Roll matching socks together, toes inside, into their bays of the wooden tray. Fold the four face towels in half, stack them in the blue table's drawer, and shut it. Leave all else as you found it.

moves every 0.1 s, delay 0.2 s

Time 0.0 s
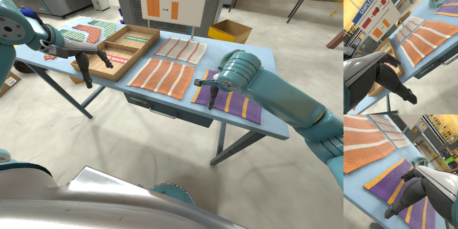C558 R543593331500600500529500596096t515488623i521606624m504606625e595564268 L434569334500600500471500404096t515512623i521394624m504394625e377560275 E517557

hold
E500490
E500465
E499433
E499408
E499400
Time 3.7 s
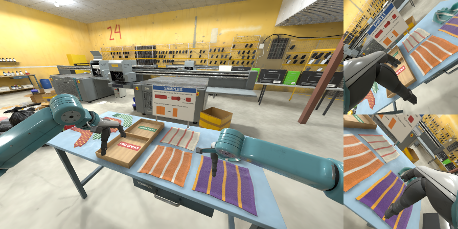C526 R547607343500600500529500596096t515488623i521606624m504606625e597558272 L439583346500600500471500404096t515512623i521394624m504394625e381568283 E517525

hold
L500499500
R499500500500500501500
R496502498499501504500
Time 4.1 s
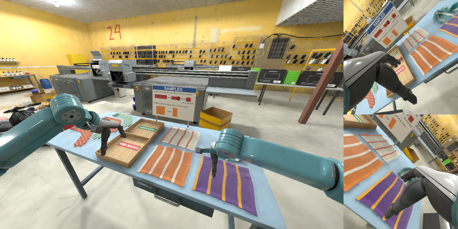C526 R547607343500600500529500596096t515488623i521606624m504606625e597558272 L439583346500600500471500404096t515512623i521394624m504394625e381568283 E517525

R492505495497503508500
R488507492496504512500
R483508489494505516500e503507497
R479507487492507520500e504508496
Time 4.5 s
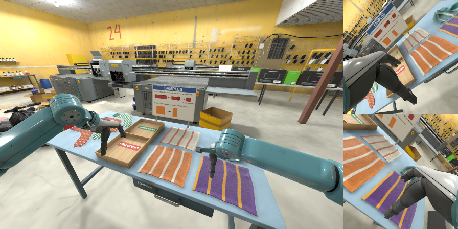C526 R543609341489599497532507595096t515488623i521606624m504606625e598560272 L439583346500600500471500404096t515512623i521394624m504394625e381568283 E517525

R475506485490509525500e505511495
R471504483488511528500e506514493
R469500482486513531500e505515493
R468494481483515534500e506518491
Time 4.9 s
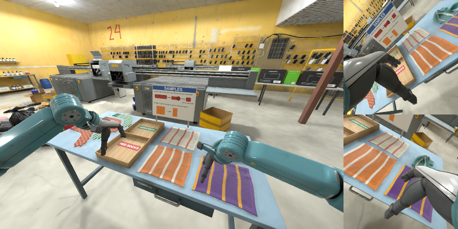C526 R533611335459591488536528589096t515488623i521606624m504606625e599563270 L439583346500600500471500404096t515512623i521394624m504394625e381568283 E517525

R469488481480518537500e507520489
R470481483477520539500e507521487
R475474486474521540500e507522486
R481468489470522542500e507523484
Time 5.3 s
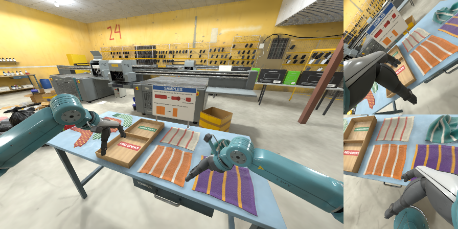C526 R518607326417553483530568566096t515488623i521606624m504606625e602571267 L439583346500600500471500404096t515512623i521394624m504394625e381568283 E517525

R489463494465523543500e507523482
R498459499461523545500e507522481
R510459504458522546500e507523479
R521460509456520546500e507523477
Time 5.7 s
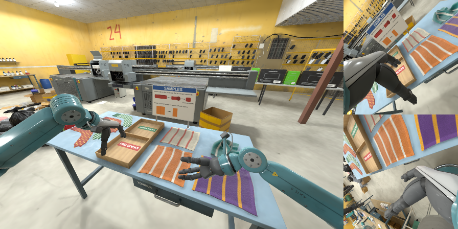C526 R510589323401490506491598520096t515488623i521606624m504606625e604580260 L439583346500600500471500404096t515512623i521394624m504394625e381568283 E517525

R532464513453518547500e506522475
R542470516451516549500e506521473
R551478517450514550500
R558486517450512551500
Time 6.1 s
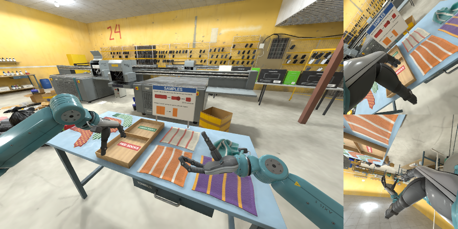C526 R522571330433451556429564472096t515488623i521606624m504606625e608589250 L439583346500600500471500404096t515512623i521394624m504394625e381568283 E517525

R563492517452511553500
R566496516454512553500
R564499515458514548500
R556500511465515539500
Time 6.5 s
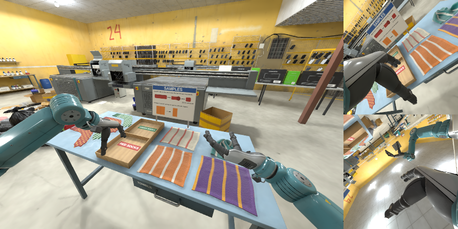C526 R549567339479477595408472473096t515488623i521606624m504606625e611596238 L439583346500600500471500404096t515512623i521394624m504394625e381568283 E517525

R546502507470515530500
R538506502472515524500e513487490
R533510496473515522500
R529514491473514520500
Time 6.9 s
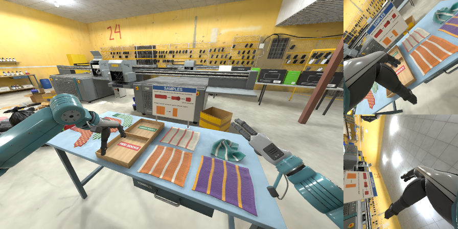C526 R573569343502524597437425519096t515488623i521606624m504606625e616594230 L439583346500600500471500404096t515512623i521394624m504394625e381568283 E517525

R527517487474514518500
R527519484474514515500e509489492
R526521481474514513500e508490492
R525522477475513511500e507490492
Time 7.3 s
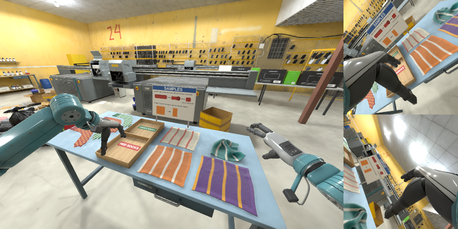C526 R586577338508561579468427560096t515488623i521606624m504606625e621589225 L439583346500600500471500404096t515512623i521394624m504394625e381568283 E517525

R522521474475511509500e506491493
R518519472476509508500e506491494
R514516471478507506500e505491495
R511514470479505505500e505492495
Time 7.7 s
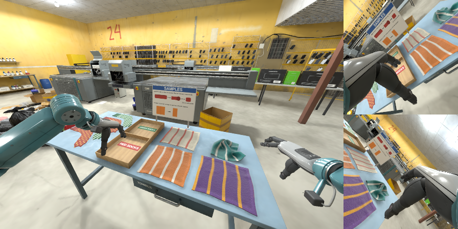C526 R596587327508587549491452587096t515488623i521606624m504606625e624585222 L439583346500600500471500404096t515512623i521394624m504394625e381568283 E517525

R508511471481504504500e504493496
R506508473483503504500e503494496
R504506475485502503500e503495497
R503505478487502502500e502497498
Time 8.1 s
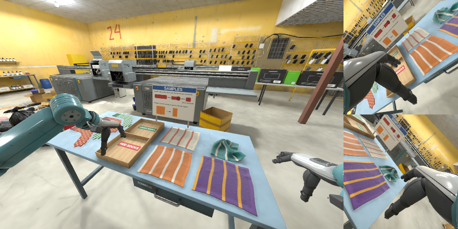C526 R601594312503598518501482598096t515488623i521606624m504606625e627581219 L439583346500600500471500404096t515512623i521394624m504394625e381568283 E517525

R502503482490501502500
R501501486492500501500
R501501490495500501500
R501501495497500500500
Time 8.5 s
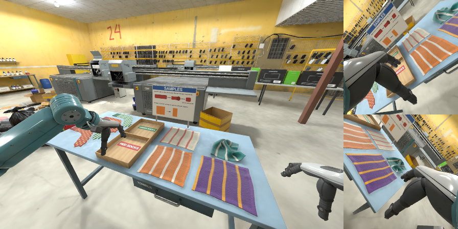C526 R601595304500600504503496600096t515488623i521606624m504606625e628579218 L439583346500600500471500404096t515512623i521394624m504394625e381568283 E517525

hold
R500500500
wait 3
B501503500
B502507500
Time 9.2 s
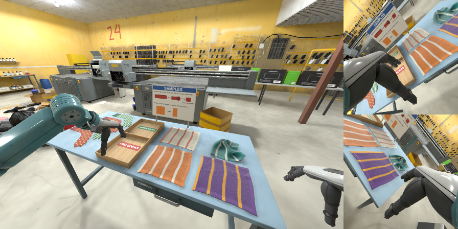C526 R602595301500600500502500600096t515488623i521606624m504606625e628578217 L439583346500600500471500404096t515512623i521394624m504394625e381568283 E517525

B503512499
B504517499
B506522499
B507526499
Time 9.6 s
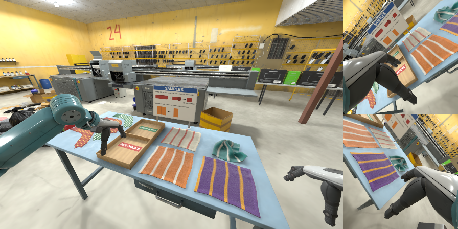C526 R602595301500600500502500600096t515488623i521606624m504606625e629578217 L439583346500600500471500404096t515512623i521394624m504394625e382568282 E517525

B508530499
B509534499
B510538499
B511542499
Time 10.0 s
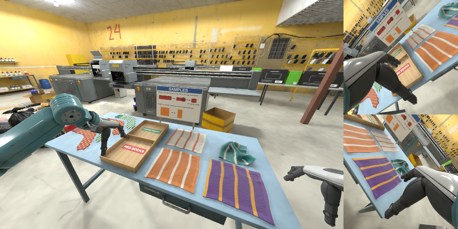C526 R602595301500600500502500600096t515488623i521606624m504606625e630578216 L439583346500600500471500404096t515512623i521394624m504394625e383568282 E517525

B512546498
B513549498
B514552498
B515555498
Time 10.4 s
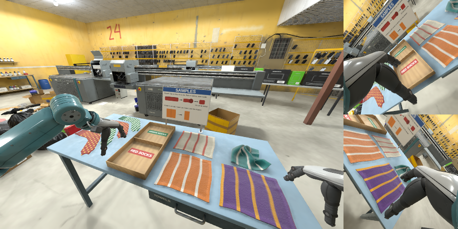C526 R602595301500600500502500600096t515488623i521606624m504606625e628578217 L439583346500600500471500404096t515512623i521394624m504394625e381568283 E517525

B515558498
B516561498
B517563498
B517565498
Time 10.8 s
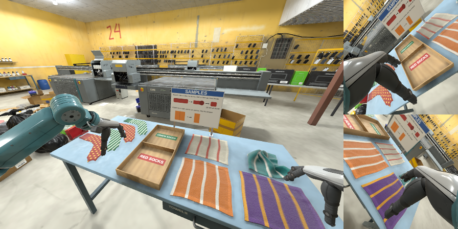C526 R602595301500600500502500600096t515488623i521606624m504606625e631578216 L439583346500600500471500404096t515512623i521394624m504394625e384568281 E517525

B518567497
B518568497
B518568498
B518569498
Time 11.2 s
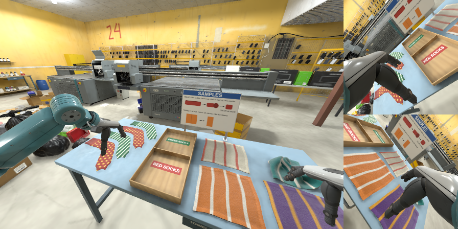C526 R602595301500600500502500600096t515488623i521606624m504606625e631578216 L439583346500600500471500404096t515512623i521394624m504394625e385568280 E517525

B519570497
B519570497
B519570498
B518569498
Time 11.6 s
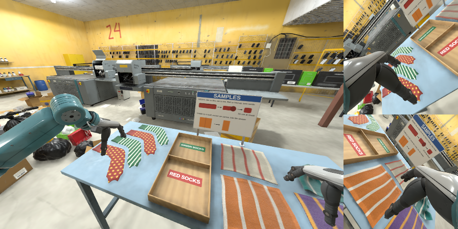C526 R602595301500600500502500600096t515488623i521606624m504606625e632578215 L439583346500600500471500404096t515512623i521394624m504394625e385568280 E517525

B518568497
B518567497
B517565498
B517564498
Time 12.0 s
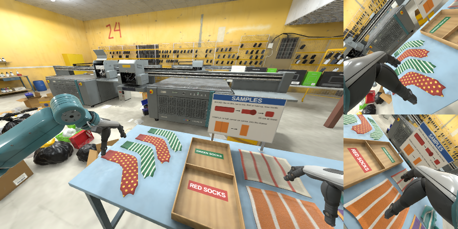C526 R602595301500600500502500600096t515488623i521606624m504606625e632578216 L439583346500600500471500404096t515512623i521394624m504394625e385568280 E517525

B516562498
B516559498
B515556498
B514554498
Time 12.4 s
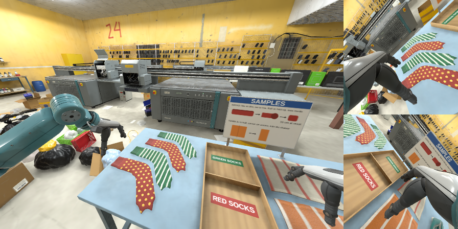C526 R602595301501600500502500600096t515488623i521606624m504606625e631578216 L439583346500600500471500404096t515512623i521394624m504394625e384568281 E517525

B513551498
B513547498
B512543498
B511539499
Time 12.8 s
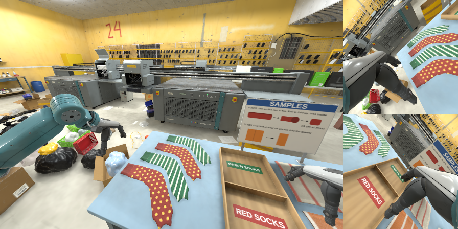C526 R602595301501600500503500600096t515488623i521606624m504606625e629578217 L439583346500600500471500404096t515512623i521394624m504394625e382568283 E517525

B509536499
B508532499
B507527499
B506523499
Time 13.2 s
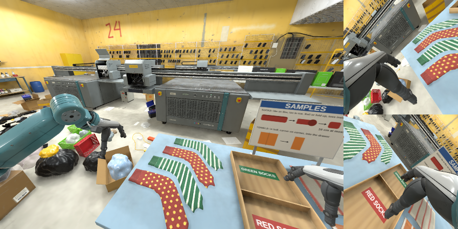C526 R602595301501600500502500600096t515488623i521606624m504606625e628578217 L439583346500600500471500404096t515512623i521394624m504394625e382568283 E517525

B505519499
B504514499
B503509500
hold
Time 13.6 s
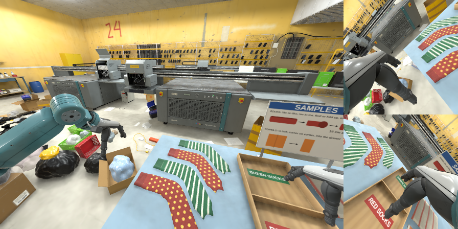C526 R602595301501600500502500600096t515488623i521606624m504606625e629578217 L439583346500600500471500404096t515512623i521394624m504394625e382568282 E517525

hold
hold
hold
hold
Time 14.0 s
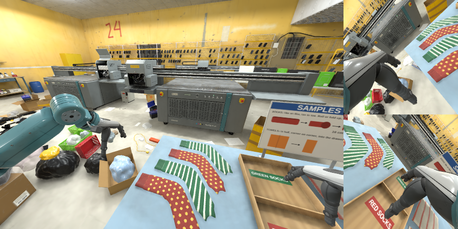C526 R602595301500600500502500600096t515488623i521606624m504606625e628578218 L439583346500600500471500404096t515512623i521394624m504394625e381568283 E517525

E497503
E480520
E456544
E437563
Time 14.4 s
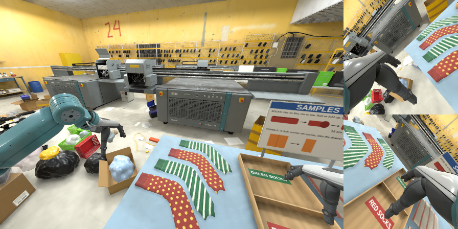C527 R600595304500600500500500600096t515488623i521606624m504606625e628578220 L436582345500600500474500404096t515512623i521394624m504394625e380568280 E516526

E438562
E458542
hold
hold
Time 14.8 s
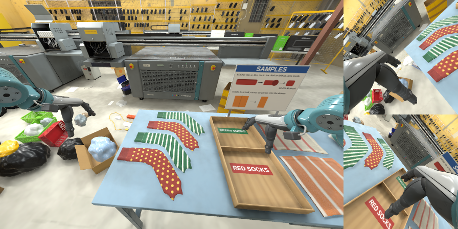C541 R579589325500600500477500597096t515488623i521606624m504606625e626572251 L410577327500600500496500400096t515512623i521394624m504394625e371562251 E503539

hold
hold
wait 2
B502500500
B511500500
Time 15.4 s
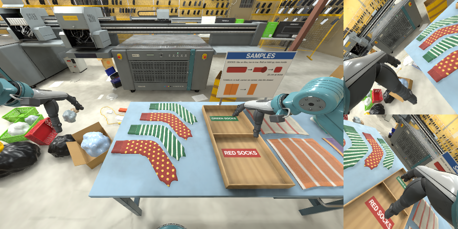C543 R575588329500600500473500596096t515488623i521606624m504606625e625571257 L406576323500600500501500400096t515512623i521394624m504394625e370561246 E500542

B525500500
B537500500
B540500500
B532500500
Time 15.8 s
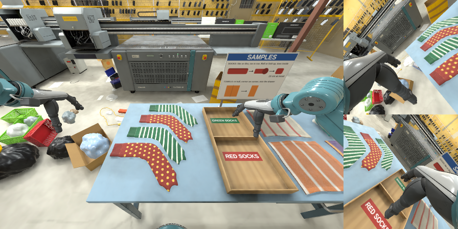C543 R575588329500600500473500596096t515488623i521606624m504606625e625571257 L406576324500600500501500400096t515512623i521394624m504394625e370561246 E500542

B515500500
hold
hold
hold
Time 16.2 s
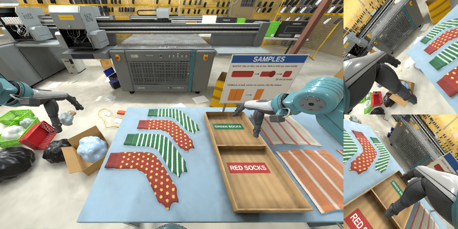C543 R575588329500600500473500596096t515488623i521606624m504606625e625571257 L406576323500600500501500400096t515512623i521394624m504394625e370561246 E500542

hold
hold
hold
hold
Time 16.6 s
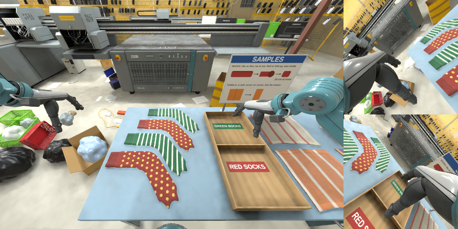C543 R575588329500600500473500596096t515488623i521606624m504606625e625571256 L406576323500600500501500400096t515512623i521394624m504394625e370561246 E500542

hold
R494500502500499500500t500504501i500496501m500496500 L506503508t500496501i500504501m500504500
R487500503500498500500t500510501i500490501m500490500 L513507515t500490501i500510501m500510500
R480502506500497500500t500511501i500488501m500488500 L520511524t500489501i500512501m500512500
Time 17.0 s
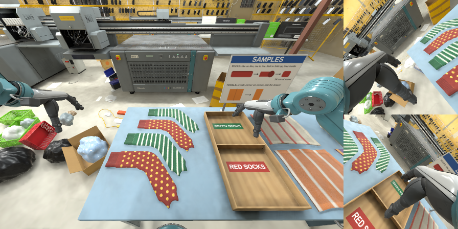C543 R574588329500600500472500596096t515489623i521605625m504606625e624571258 L407576325500600500501500400096t515511623i521395625m504394625e371562248 E500542

R475503507500496500500t500512500i500488500m500488500 L525514529t500488500i500512500m500512500
R473504507500496500500t500512500i500489500m500488500 L527515531t500488500i500511500m500512500
R473505507500496500500t500512500i500489500m500488500 L527516530t500488500i500511500m500512500
R473507507500496501500t500506500i500497500m500498500 L526518530t500487500i500512500m500512500
